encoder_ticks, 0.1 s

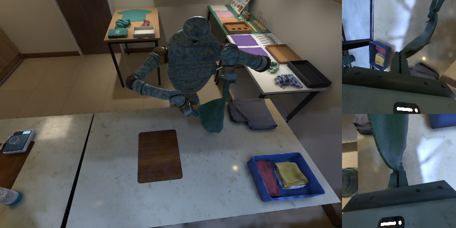R joints 99 40 -87 103 122 -63 -20, 526 -45 209, 8 65 -76, 99 3 12, 3. L joints 116 24 -69 100 130 -135 33, 543 88 388, 47 0 -88, -88 -1 -47, 2. Torso joints 242. Base. Camera 1100 -263 981, -61 6 -79, 11 99 -1
3176,2508,1061,3221,3435,1329,1821,3,3366,2321,1261,3182,3524,511,2419,2,242,0,0,2048

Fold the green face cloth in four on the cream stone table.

3242,2495,1039,3218,3418,1274,1892,4,3347,2336,1271,3168,3522,510,2384,0,242,0,0,2048
